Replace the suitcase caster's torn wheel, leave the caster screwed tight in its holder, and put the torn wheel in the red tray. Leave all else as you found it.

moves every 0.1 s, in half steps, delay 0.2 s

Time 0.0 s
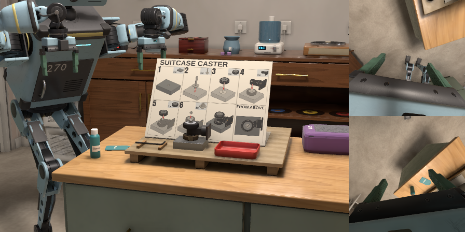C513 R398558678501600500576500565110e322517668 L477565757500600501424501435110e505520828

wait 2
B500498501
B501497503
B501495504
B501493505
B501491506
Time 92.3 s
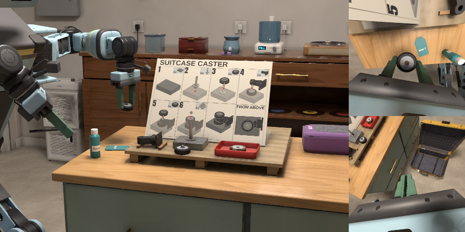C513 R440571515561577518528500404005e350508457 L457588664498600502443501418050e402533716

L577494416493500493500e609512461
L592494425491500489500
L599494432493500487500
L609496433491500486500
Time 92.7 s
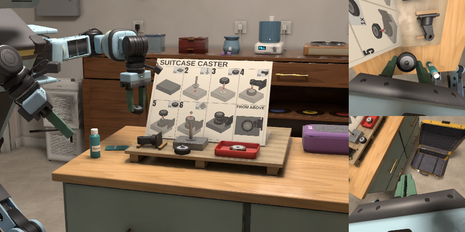C513 R440571515562577518528500404005e350508457 L470586647501600499443500418050e421534711

L618496431489502483500
L618498440489502483500
L611500453490500484500
L596502463491500486500
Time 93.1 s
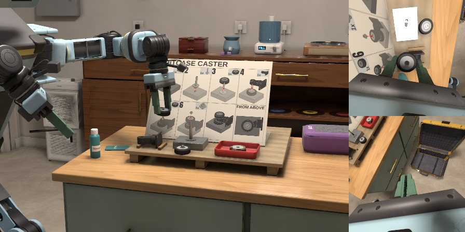C513 R440572515561577518528500404005e350508457 L494586633510599492443500418050e440536700

L575504473493500487500e532502467
L544512484e515496484
L521518496499500496500e504498496
L507514501e499502501
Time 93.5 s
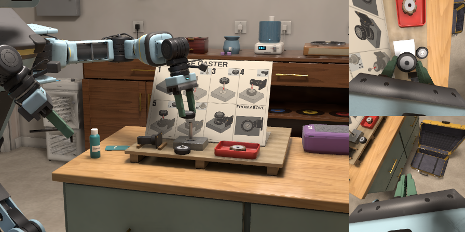C513 R440571515561577518528500404005e350508457 L512587625519597487443500418050e451538690

Le497502503
hold
hold
L501506501
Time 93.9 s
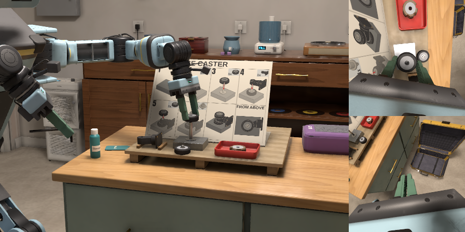C513 R440571515561577518528500404005e350508457 L514589625520597486443500418050e451538689

L500510503
L499512501
L500512500
L500508500
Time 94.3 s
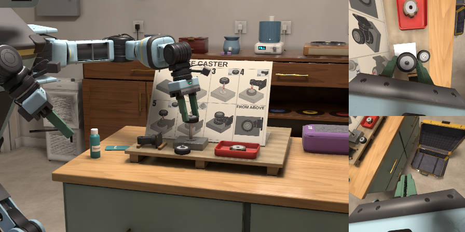C513 R440571515561577518528500404005e350508457 L514591625520597487443500418050e451538689

hold
hold
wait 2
L500512500
L500524500
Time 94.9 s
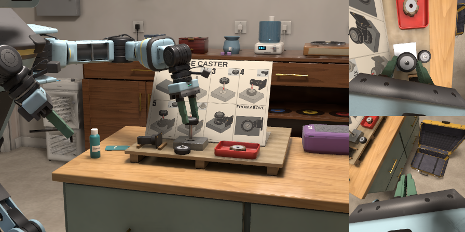C513 R440571515561577518528500404005e350508457 L514592625520597486443500418050e451538689

L500534500
L500538500499500499500
L500540500
L500536500
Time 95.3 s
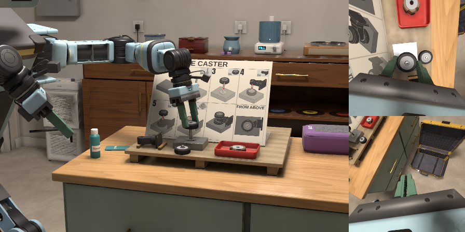C513 R440571515561577518528500404005e350508457 L514596625520597486443500418050e451539689

L500526500
L500516500
L500508500
hold
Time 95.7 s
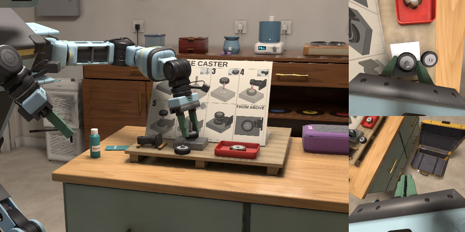C513 R440572515561577518528500404005e350508457 L514604625520597486443500418050e451541689

hold
L500502500500500500514
hold
hold
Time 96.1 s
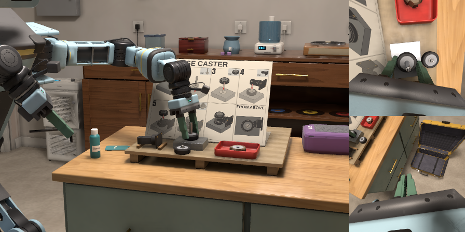C513 R440571515561577518528500404005e350508457 L514605625520597486443500418056e451541689

hold
L500490500
L500476500
L500456500
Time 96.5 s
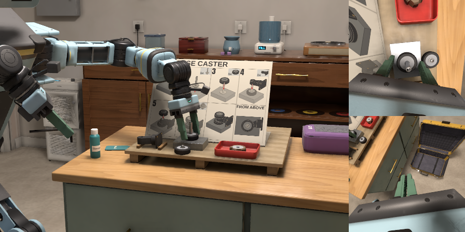C513 R440571515561577518528500404005e350508457 L514605625520597486443500418064e451541689

L500434500
L493428501500498503500
L483440503501494504500
L462464502501484507500
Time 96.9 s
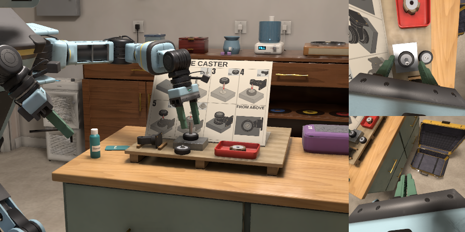C513 R440571515561577518528500404005e350508457 L513593625520597486443500418064e451540690

L434486502500472511500
L410502503501462516500
L395510503503456517500
L390514503504454518500
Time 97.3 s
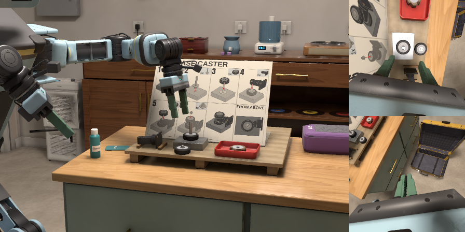C513 R440572515561577518528500404005e350508457 L503587626516598489457497410064e449538692

L393516503506454517500
L408526502506460514500
L434544502504472510500
L460550500501484507500
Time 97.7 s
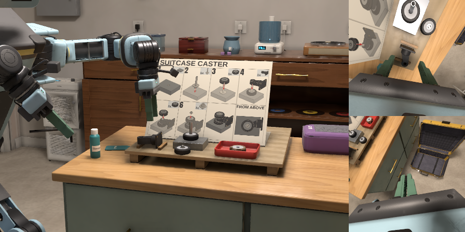C513 R440571515561577518528500404005e350508457 L480590626507600497489498401064e443537697

L484544501501492504500
L496530501
L499514499
hold
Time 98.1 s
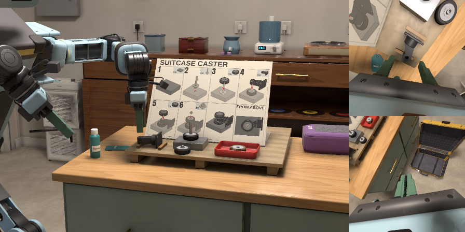C513 R440571515561577518528500404005e350508457 L472599627503600499501499400064e442538698

hold
hold
L501508501500502500478
L501520501
L500530500
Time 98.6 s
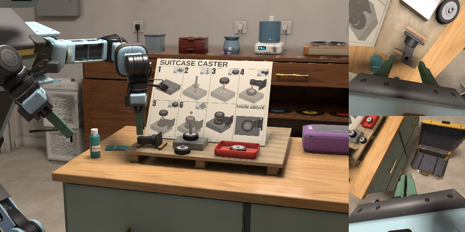C513 R440571515561577518528500404005e350508457 L472601626503600499500499400060e442538698

L500534500
L500530500
L500522500
L500512500
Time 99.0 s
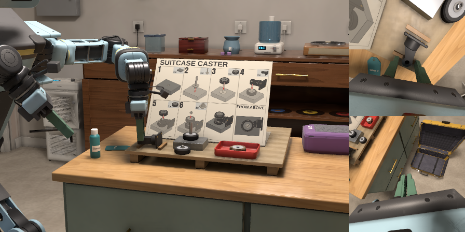C513 R440571515561577518528500404005e350508457 L472607626503600499500499400042e443539698

hold
hold
L500500500500500500476
hold
hold
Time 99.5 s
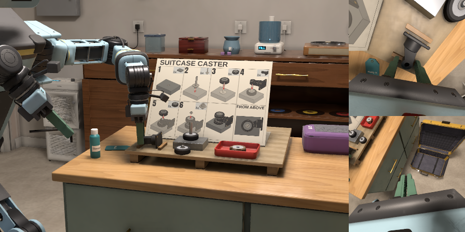C513 R440571515561577518528500404005e350508457 L472609626503600499500499400042e443540697

hold
hold
hold
L500484500
L500466500
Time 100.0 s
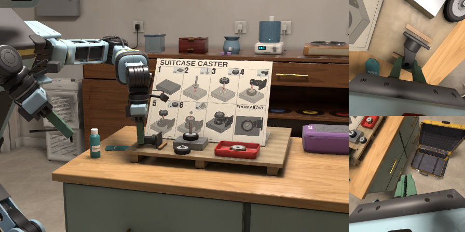C513 R440571515561577518528500404005e350508457 L472609626503600499500499400027e443540697

L500442500
L500422500
L507414499
L517420500499498501500
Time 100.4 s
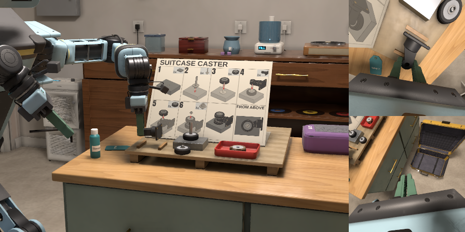C513 R440571515561577518528500404005e350508457 L473597626504600499500499400027e442538698

L540440500500496503500
L564460498500494503500e530496476
L588482497501490501500e538498467
L602500497501488501500e542502457
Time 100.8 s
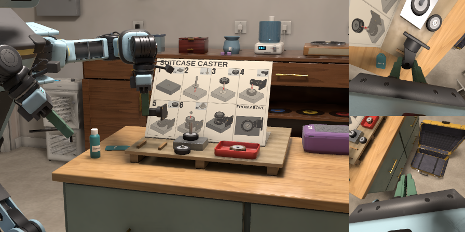C513 R440571515561577518528500404005e350508457 L479585626502600499502499400027e444537697

L610508497501488501500e544502453
L609510498500488500500e542504449
L592512498500490500500
L566516498501494499500
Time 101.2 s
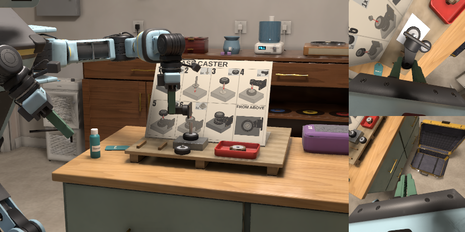C513 R440571515561577518528500404005e350508457 L501584626500600499511499401027e453537688

L538520498501496499500
L517526500
L504518501
hold
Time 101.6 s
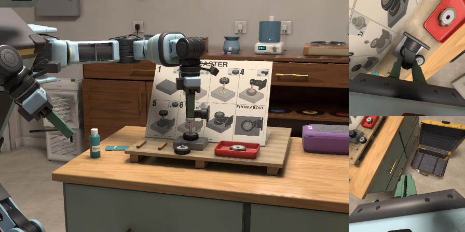C513 R440572515561577518528500404005e350508457 L513588625499600500515500401027e459538680

L500500500
hold
L500502500
L500508497
L500514497
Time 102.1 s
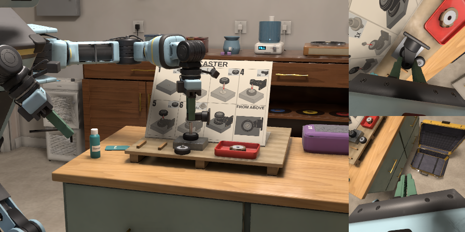C513 R440571515561577518528500404005e350508457 L513589625499600500515500401027e459539679

L500516497501500499500
L500512500
L500508500
hold
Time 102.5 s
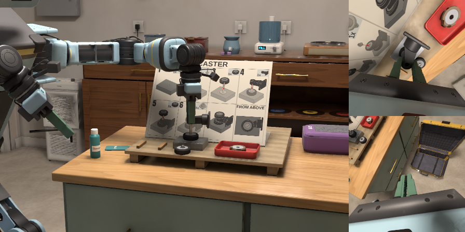C513 R440572515561577518528500404005e350508457 L513592625500600500515500401027e459540679

hold
hold
L500510500
L500522500
L500532500
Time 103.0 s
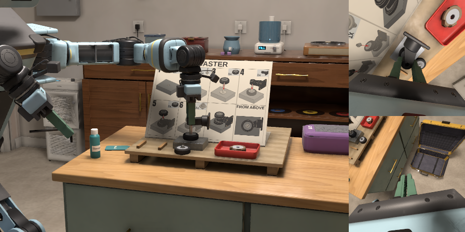C513 R440571515561577518528500404005e350508457 L513593625500600500515500401027e459540679

L500534500
L500528500
L500518500
hold
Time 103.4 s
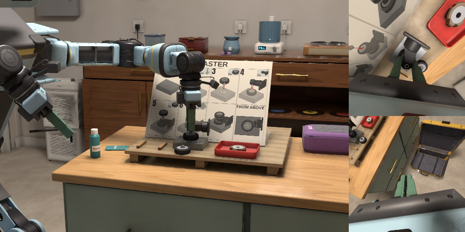C513 R440571515561577518528500404005e350508457 L513599625500600500515500401027e459542679

hold
hold
L500504500500500500538
hold
hold
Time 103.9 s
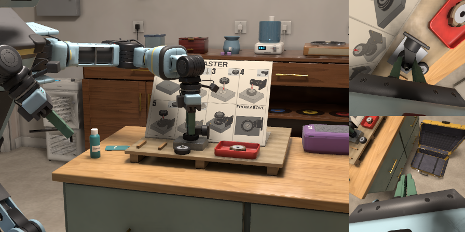C513 R440571515561577518528500404005e350508457 L513601625500600500515500401027e459542679

hold
hold
hold
L500492500
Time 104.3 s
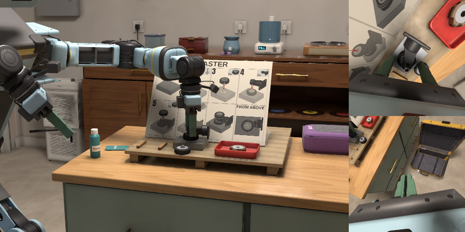C513 R440571515561577518528500404005e350508457 L513602625500600500515500401065e459543679

L500476500
L500458500
L499440499499496501500
L494442489499478501500e503480497
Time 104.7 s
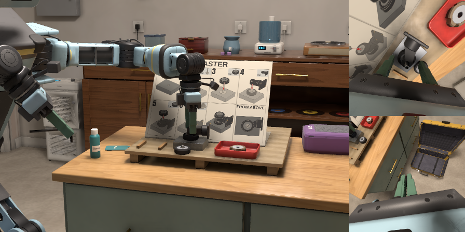C513 R440571515561577518528500404005e350508457 L513597625500600500515500401065e459541679

L489464475500450500500e507484490
L483486460500426500500
L480498452500408500500
L480510449499402501500
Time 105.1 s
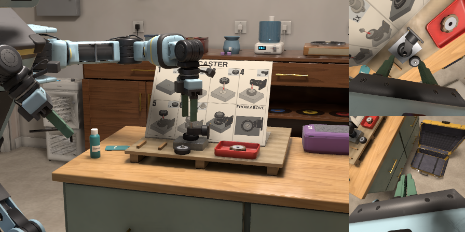C513 R440571515561577518528500404005e350508457 L511588620500600500547500412065e460539678

L480520452499404501500
L483540460499422501500e510508482
L490560476500452500500
L494564489500476500500
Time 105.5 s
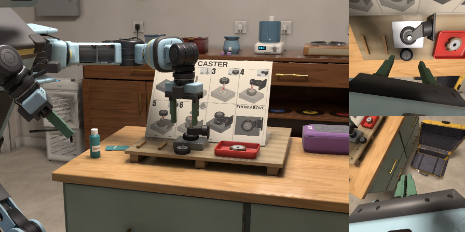C513 R440572515561577518528500404005e350508457 L507591611500600500590500456065e462540674

L499550496
L500530500
hold
L500502500
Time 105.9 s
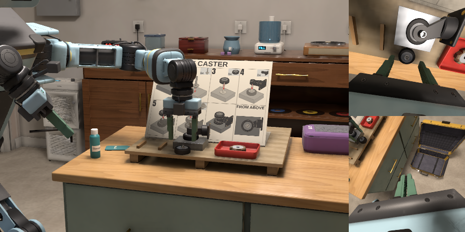C513 R440572515561577518528500404005e350508457 L506603608500600500596500471065e463544672

hold
hold
L500516500
L500532500
L500538500501500501500
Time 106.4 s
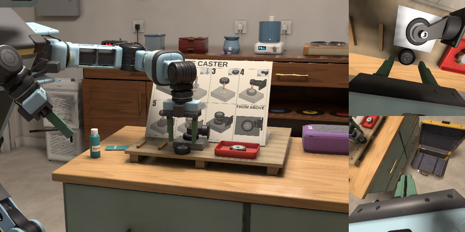C513 R440571515561577518528500404005e350508457 L506604608500600500596499471065e463544672

L501534499
L500522500
hold
hold
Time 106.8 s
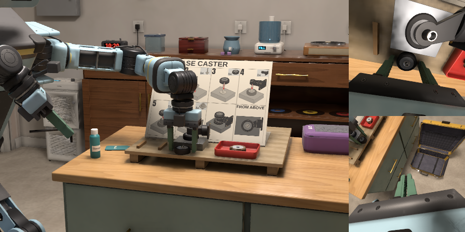C513 R440572515561577518528500404005e350508457 L506612608500600500596500470065e463547671

hold
L500500500500500500477
hold
hold
hold
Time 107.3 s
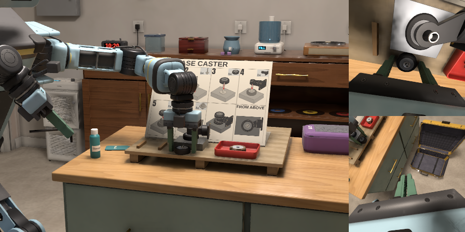C513 R440571515561577518528500404005e350508457 L506612608500600500596500470058e463547671

hold
hold
L500482500
L500460500
L500434500
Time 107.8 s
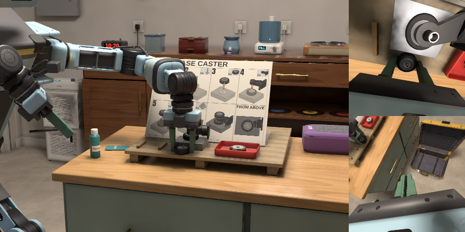C513 R440571515561577518528500404005e350508457 L506612608500600500596500470051e463547671

L500418500e500468506
L500412503500504500500
L503420508500510500500
L511444528500534500500
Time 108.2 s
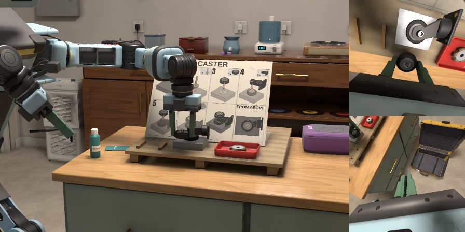C513 R440572515561577518528500404005e350508457 L506594609500600500595500469051e463541672

L523470551500558500500
L529492565500576500500
L529504568500580500500
L520514548500558500500
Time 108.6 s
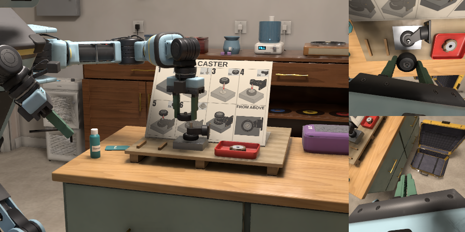C513 R440571515561577518528500404005e350508457 L510586616500600500581500442051e462539675

L510520524500528500500
L504516507501510499500
hold
L500500500
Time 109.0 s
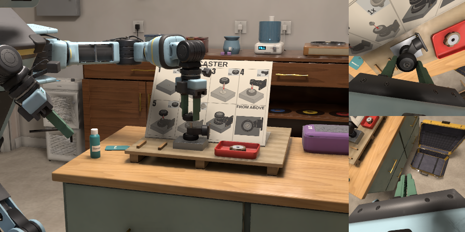C513 R440571515561577518528500404005e350508457 L513590625499600500556500417051e459540679

hold
hold
L500506500
L501512501
L501516501500502500500
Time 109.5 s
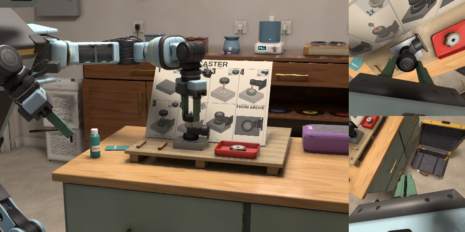C513 R440571515561577518528500404005e350508457 L513590625500600500556500417051e459540679

L499514501
L499508501
hold
hold
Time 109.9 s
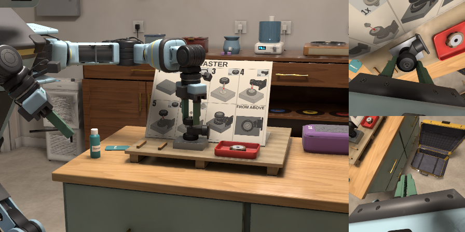C513 R440571515561577518528500404005e350508457 L513593625500600500555500416051e459541680

L500506500
L500512500
L500514500
L500514500
hold
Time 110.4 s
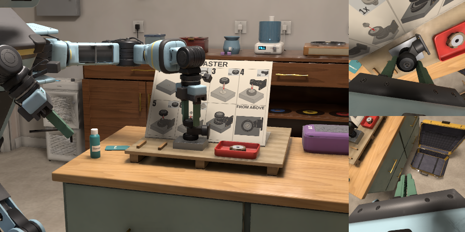C513 R440571515561577518528500404005e350508457 L513595625500600500555500416051e459541679

L500504500
hold
hold
L500504500500500500510
L500504500500500500507
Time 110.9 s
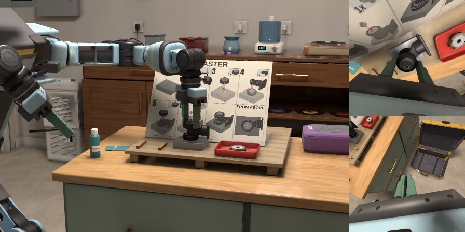C513 R440571515561577518528500404005e350508457 L513596625500600500555500416051e459541679

hold
hold
L500492500e500492500
L500482500e500490500
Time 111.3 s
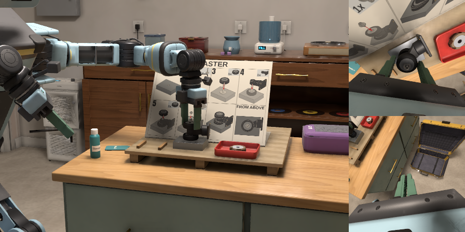C513 R440572515561577518528500404005e350508457 L513596625500600500555500416058e459542679

L500474500e499492501
L500472500e500494500
L500478500e500494500
L500490500e501496499
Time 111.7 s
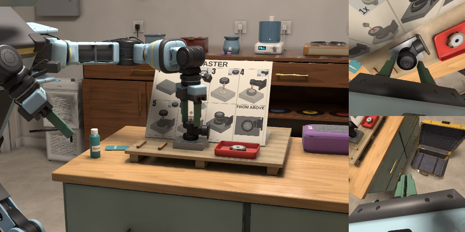C513 R440571515561577518528500404005e350508457 L513593625500600500555500416058e459540679

hold
hold
L500500500500500500460
L500500500500500500460
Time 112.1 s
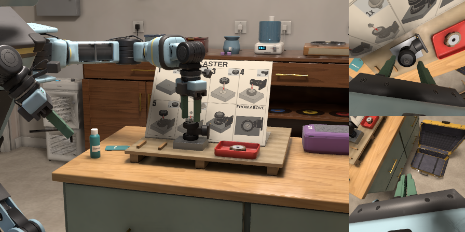C513 R440572515561577518528500404005e350508457 L513590625500600500555500416058e459539679

L500500500500500500460
L500500500500500500464
hold
hold
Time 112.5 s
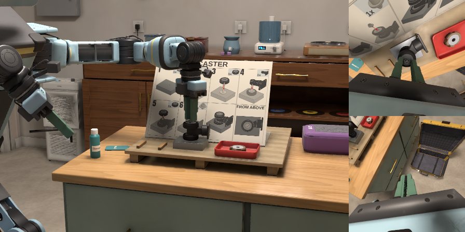C513 R440571515561577518528500404005e350508457 L513590625500600500555500416015e459539679

hold
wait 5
L500500500500526500500
L500500500500572500500
L500500500500604500500
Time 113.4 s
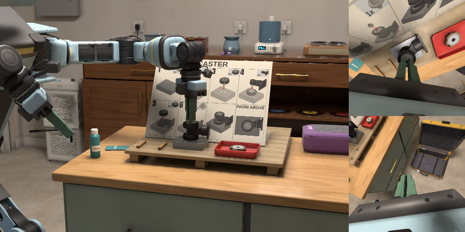C513 R440571515561577518528500404005e350508457 L513590625500600500555500416008e459539679

L500500500501614499500
L500500500500614497500e499492504
L500500500500616500500
L499500501500616500500
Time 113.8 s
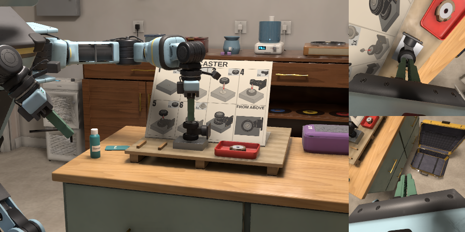C513 R440571515561577518528500404005e350508457 L513590625500600500490500400008e459540679

L500500500501616499500
L500500500501616499500
L500500500501616499500
L500500500499616499500e500496500
